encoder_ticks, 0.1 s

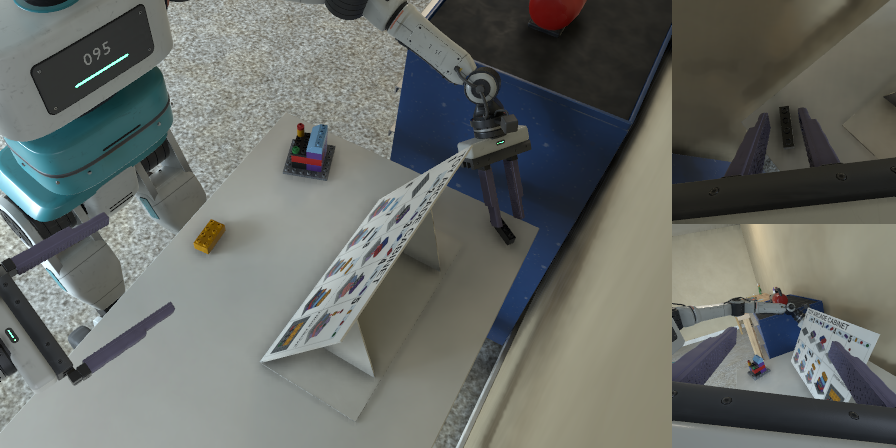R joints 32 49 -2 97 -49 81 -32, 456 -198 1127, 11 99 -7, 92 -13 -37, 128. L joints 78 47 -100 42 -49 39 -50, 706 434 809, 60 -28 -75, -42 -91 0, 40. Torso joints 321. Base. Camera 900 -369 1824, -35 46 -82, 76 65 4
2415,2603,2025,3151,1496,2966,1684,128,2940,2583,905,2521,1494,2496,1474,40,321,0,0,2048

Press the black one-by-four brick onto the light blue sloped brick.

2415,2602,2024,3151,1496,2966,1684,128,2932,2578,909,2514,1498,2495,1466,40,321,0,0,2048
